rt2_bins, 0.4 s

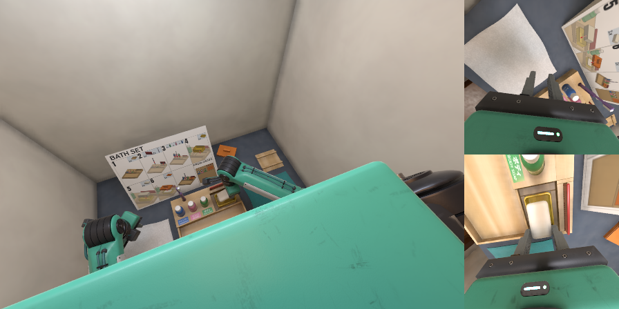R 416 -130 99, 0 1 -100, 100 3 0, 43. L 375 255 158, 21 0 -98, 70 -69 15, 26. Base. Head -21 57. Camera 117 -26 889, 51 -20 -84, -36 -93 0

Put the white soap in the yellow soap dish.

0 129 128 117 128 128 128 178 128 128 128 128 128 128 195 128 128 128 128 128
